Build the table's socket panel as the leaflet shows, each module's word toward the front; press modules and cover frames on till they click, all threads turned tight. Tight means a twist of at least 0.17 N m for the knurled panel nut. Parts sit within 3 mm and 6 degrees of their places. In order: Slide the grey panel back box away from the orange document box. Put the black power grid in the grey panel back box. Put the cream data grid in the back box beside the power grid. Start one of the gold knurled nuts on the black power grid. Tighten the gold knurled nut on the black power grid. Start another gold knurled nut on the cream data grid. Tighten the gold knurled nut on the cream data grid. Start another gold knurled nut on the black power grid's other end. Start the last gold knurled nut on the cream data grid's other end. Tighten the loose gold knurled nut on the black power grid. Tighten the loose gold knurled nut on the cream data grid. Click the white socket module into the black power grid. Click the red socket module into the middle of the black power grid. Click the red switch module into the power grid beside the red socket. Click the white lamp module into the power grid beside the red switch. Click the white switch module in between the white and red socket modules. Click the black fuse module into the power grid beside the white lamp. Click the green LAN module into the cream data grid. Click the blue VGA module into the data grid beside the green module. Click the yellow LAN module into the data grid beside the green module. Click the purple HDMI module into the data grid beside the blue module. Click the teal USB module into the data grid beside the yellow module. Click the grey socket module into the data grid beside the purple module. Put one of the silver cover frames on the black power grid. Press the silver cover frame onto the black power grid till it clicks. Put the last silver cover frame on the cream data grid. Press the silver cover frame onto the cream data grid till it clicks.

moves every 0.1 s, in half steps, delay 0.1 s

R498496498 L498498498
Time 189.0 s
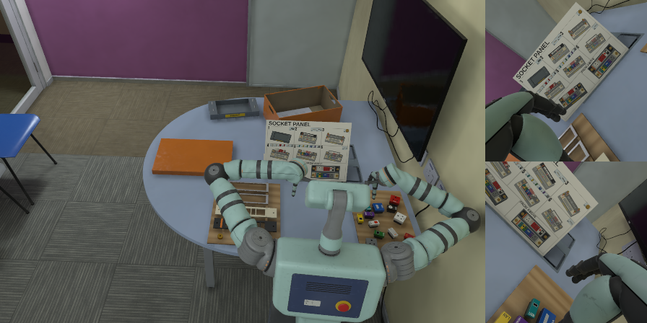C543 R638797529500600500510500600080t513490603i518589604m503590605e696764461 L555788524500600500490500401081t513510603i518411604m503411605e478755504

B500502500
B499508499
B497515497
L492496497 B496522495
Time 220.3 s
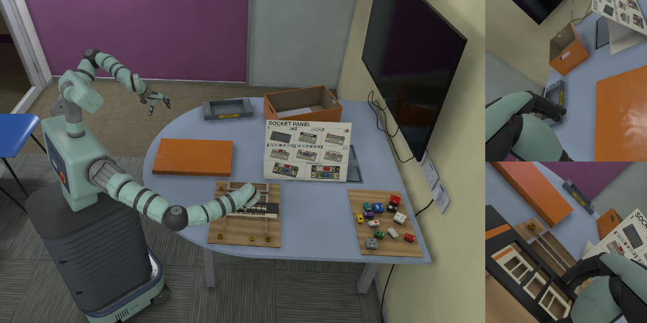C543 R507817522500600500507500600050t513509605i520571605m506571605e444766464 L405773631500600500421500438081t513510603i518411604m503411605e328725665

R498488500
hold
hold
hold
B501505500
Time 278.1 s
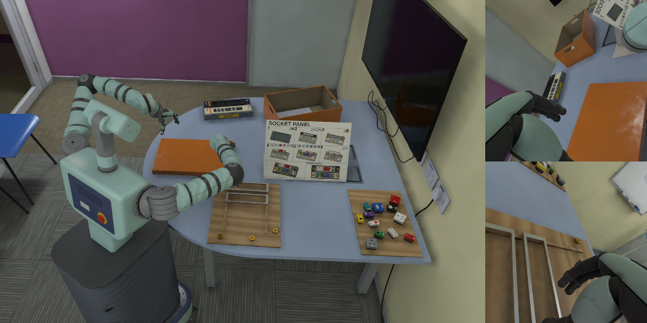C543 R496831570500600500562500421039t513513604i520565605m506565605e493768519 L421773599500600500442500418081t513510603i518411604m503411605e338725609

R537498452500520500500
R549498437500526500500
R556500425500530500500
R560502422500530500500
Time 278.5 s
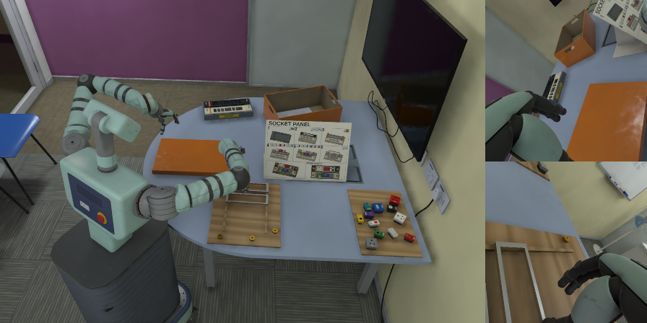C543 R504831559501600500549500413039t513513604i520565605m506565605e498767512 L421773599500600500442500418081t513510603i518411604m503411605e338725609

R561502420500532502500
R561500420500532500500
R560500422500532500500
R560500422500532500500
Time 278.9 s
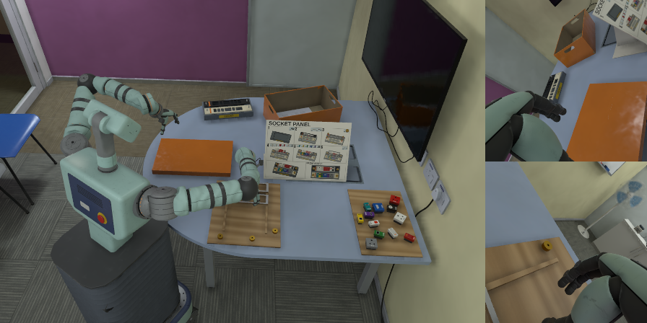C543 R518832542500600501526500404039t513513604i520565605m506565605e505765497 L421773599500600500442500418081t513510603i518411604m503411605e338725609

R561500420498532500500
R558502422498532500500
R556504425500530500500
R551510431500528500500
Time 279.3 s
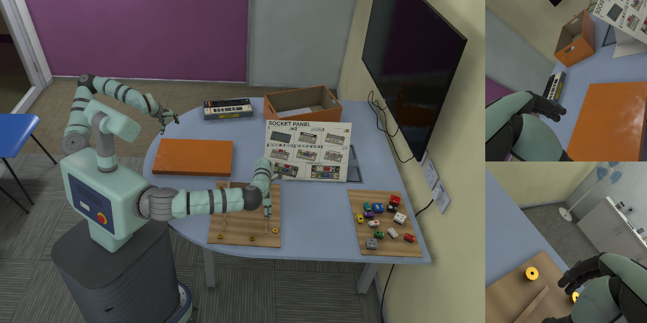C543 R531834525500600500502500400039t513513604i520565605m506565605e509764485 L421773599500600500442500418081t513510603i518411604m503411605e338725609

R540522446500522500500
R526534464500514500500
R512538481500508498500
R503534490
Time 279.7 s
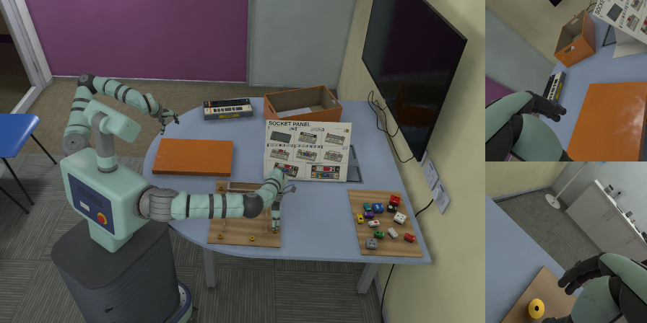C543 R540840515499600501487500401039t513513604i520565605m506565605e509767479 L421773598500600500442500418081t513510603i518411604m503411605e338725609

R500518496
hold
R496496500500500500500
hold
R498498500
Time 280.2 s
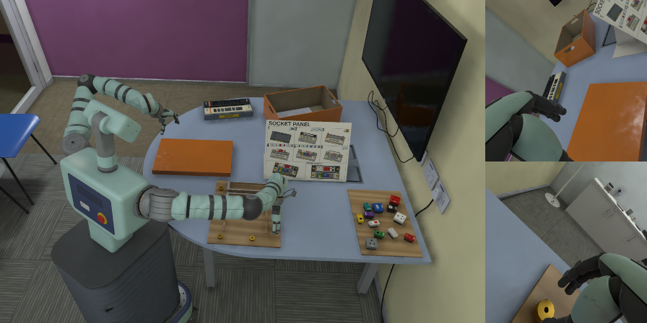C543 R540844514499600500487500401039t513513604i520565605m506565605e509771479 L421773599500600500442500418081t513510603i518411604m503411605e338725609

R498512502
R498526504t500503500i500497500m499497500
R498528502498500500500t500505500i500495500m499495500
R496524500i500495500m500495500
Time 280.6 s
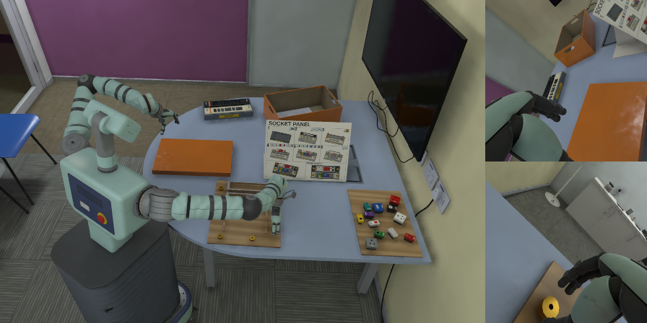C543 R540847514499600500487500401038t513514604i520565605m506565605e508773481 L421773599500600500442500418081t513510603i518411604m503411605e338725609

R496512498500500498500t500504500i500494500m500495500
Rt500503500i500494500m500495500
Rt500503500i500494500m500495500
R498496500t500503500i500494500m500495500
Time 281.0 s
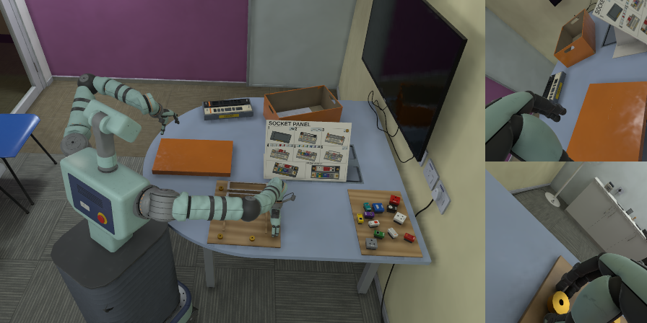C543 R540851514500600500486500401026t513519604i520557606m505558605e507776482 L421773599500600500442500418081t513510603i518411604m503411605e338725609

Rt500503500i500494500m500495500
Rt500504500i500494500m500495500
Rt500499500i500500499m500495500
Rt500504499i499497499m500498499
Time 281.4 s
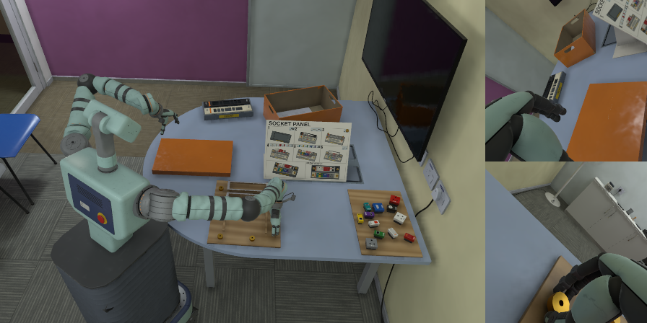C543 R540851514500600500486500401019t513521604i520552606m505553606e507776482 L421773599500600500442500418081t513510603i518411604m503411605e338725609

R496492500t501512497i499494498m500496498
R496474500t502518495i499491497m500494496
R498450498t501514497i499493498m500495498
R498424498t501514497i498492498m499494498
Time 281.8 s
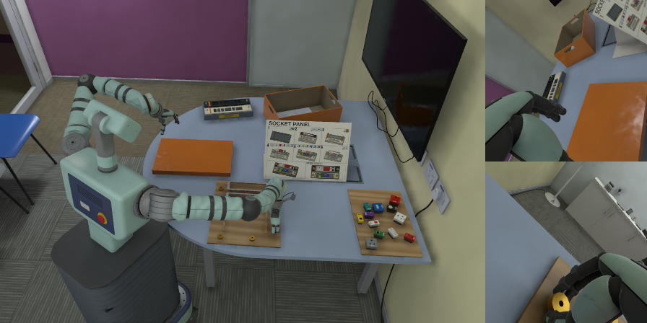C543 R540849514500600500486500401017t513522604i520551605m506552605e508774481 L421774599500600500442500418081t513510603i518411604m503411605e338725609

R496406500t501516496m499493497
R494398503t502517495i498490497m499491496
R489400507500496502500t502519494i498489496
R472410519500486502500
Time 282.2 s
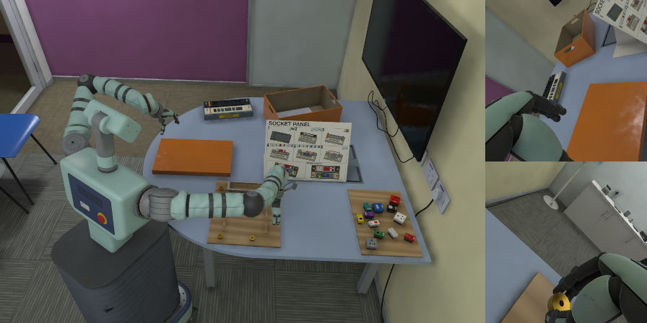C543 R540831515500600500487500401016t513522604i520550606m505552605e510763477 L421773598500600500442500418081t513510603i518411604m503411605e338725609

R450426535498476500500
R430452551498468500500e495462526
R415474560500460502500e494470538
R409488565500456502500
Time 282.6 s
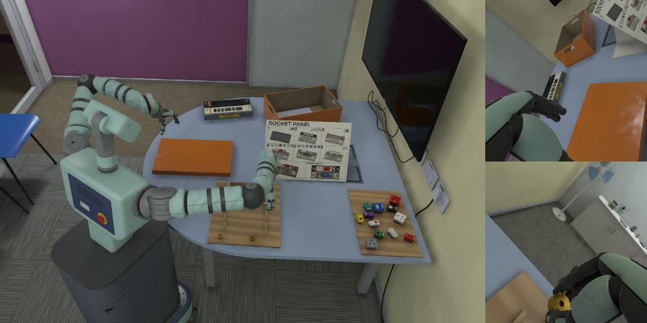C543 R530816522500600500504500400016t513522604i520550606m505552605e510752478 L421773598500600500442500418081t513510603i518411604m503411605e338725609

R409494567500456500500
R409496567500456500500e487494563
R409496563500456502500e483492569
R413496561500460502500
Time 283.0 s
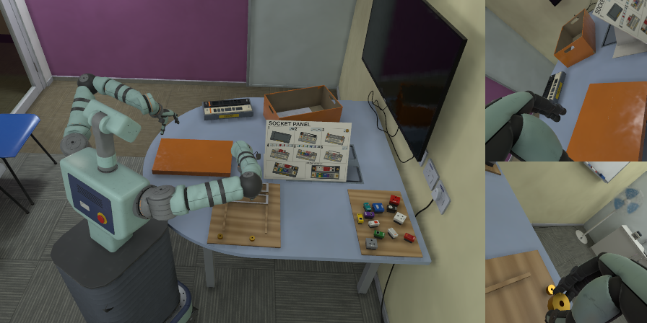C543 R511815536501600500537500407016t513522604i520550606m505552605e508749489 L421774599500600500442500418081t513510603i518411604m503411605e338725609

R422496556500464502500
R439498542502472500500
R459496528502480500500
R479496512
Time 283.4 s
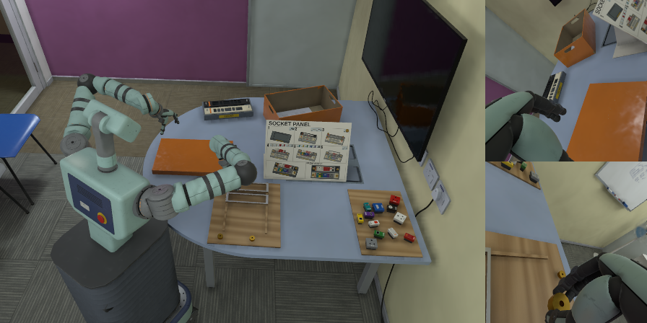C543 R494815548501600500560499420016t513522604i520550606m505552605e503749502 L421774599500600500442500418081t513510603i518411604m503411605e338725609

hold
hold
hold
R498498498500498500500
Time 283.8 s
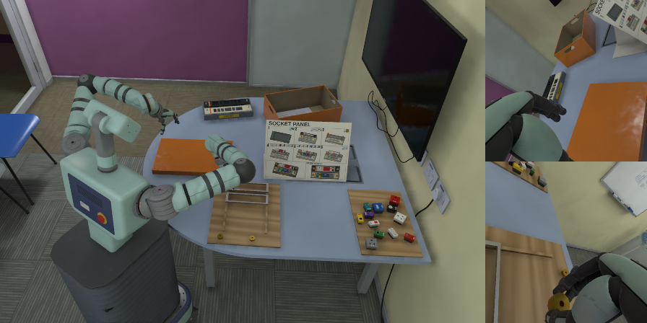C543 R492815550500600500564500423016t513522604i520550606m505552605e503749504 L421773599500600500442500418081t513510603i518411604m503411605e338725609

hold
B500504499
B501511498
B502520497
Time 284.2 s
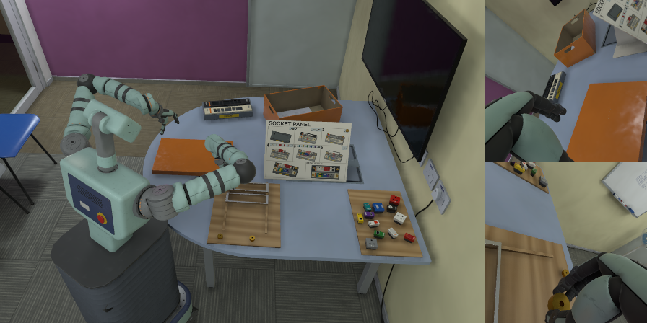C543 R491815550500600500564500423016t513522604i520550606m505552605e501749505 L421773599499600500442500418081t513510603i518411604m503411605e337725610

R493494505 B502528496
B502535494
B503542493
B504548492
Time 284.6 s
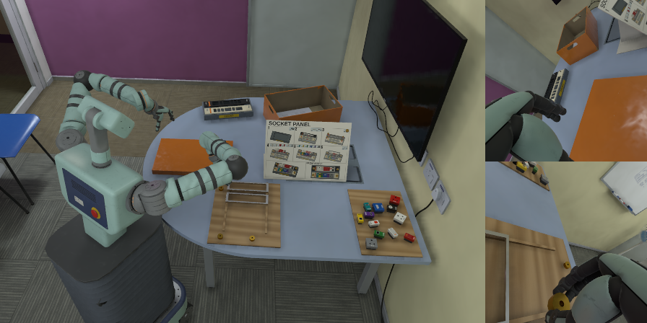C543 R483815557500600500563500423016t513522604i520550606m505552605e493749510 L413774606500600500441500419081t513510603i518411604m503411605e330725617

B504554492
B505559491
B505563490
B505566489
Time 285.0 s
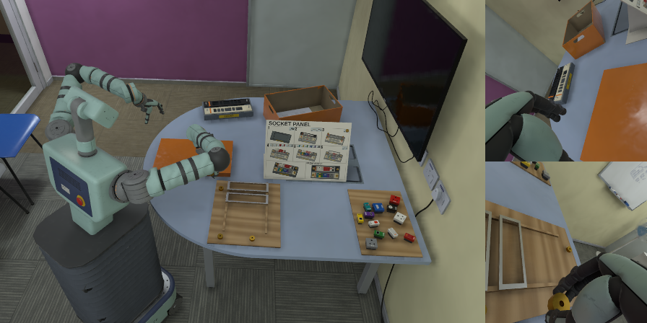C543 R467815568500600500561500421016t513522604i520550606m505552605e476749522 L398773619499600500439500421081t513510603i518411604m503411605e316725633

B505569489
B506570489
B506570489
B505569489
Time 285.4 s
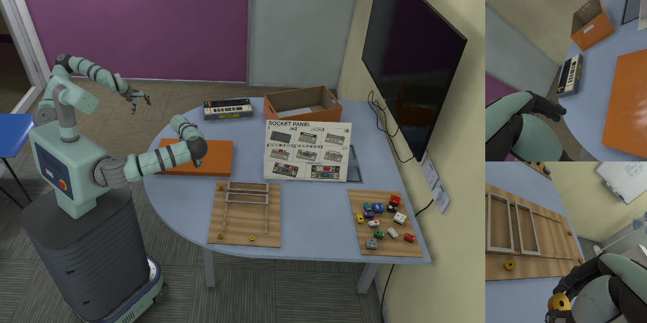C543 R444815587500600500558500419016t513522604i520550606m505552605e448749542 L377773641500600500436500423081t513510603i518411604m503411605e293725660

B505567489
B505565490
B505561491
B505556491
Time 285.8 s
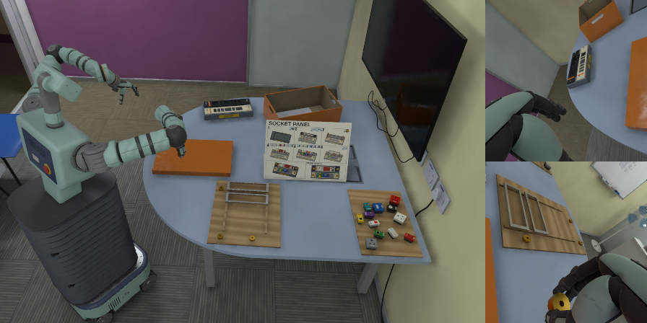C543 R427815602500600500556500417016t513522604i520550606m505552605e433749554 L361773658500600500434500425081t513510603i518411604m503411605e280725676

B504550492
B503545493
B503538494
B503531495
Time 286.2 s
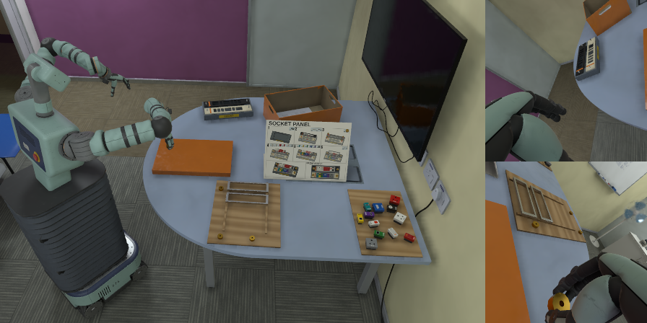C543 R412815616500600500554500416016t513522604i520550606m505552605e417749568 L348774673500600500432500426081t513510603i518411604m503411605e268725693

B502523496
B501515498
hold
B503503499
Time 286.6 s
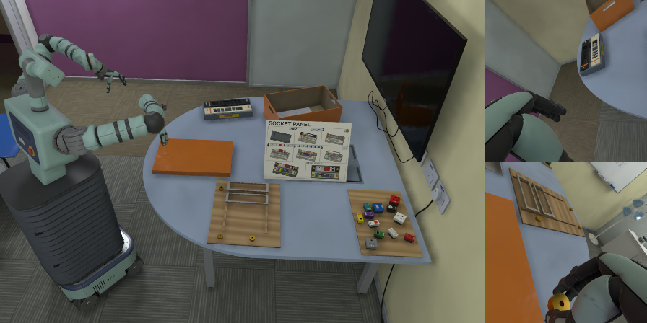C543 R405815622500600500553500415016t513522604i520550606m505552605e409749574 L341774680500600500431500427081t513510603i518411604m503411605e262725702

B508505498
B515509497
B522513496
B529517495
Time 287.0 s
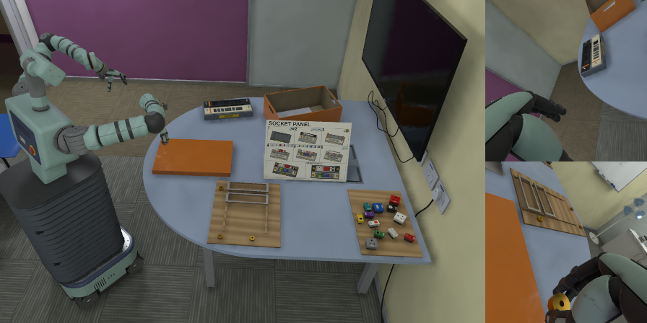C543 R406815624500600500552500415016t513522604i520550606m505552605e410749578 L343773682500600501431500428081t513510603i518411604m503411605e263725706

B536521494
Rt501518494 B541525493
B546528492
B550530492
